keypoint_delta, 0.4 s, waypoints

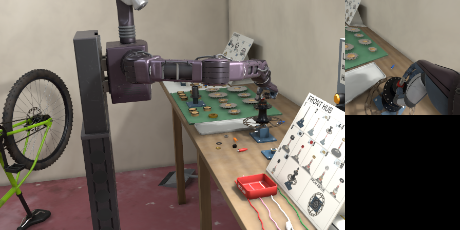R 334 511 1730, -19 93 32, 86 0 51, 14, tips 14 21 91, 14 58 92, 5 37 63, -8 34 56, -18 33 51. Base. Camera 673, -2 30 95, 100 6 0

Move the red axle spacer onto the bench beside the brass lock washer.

R500500500507500504493500496t500504499i501491500m500500500r499500499l500500500 B500500500
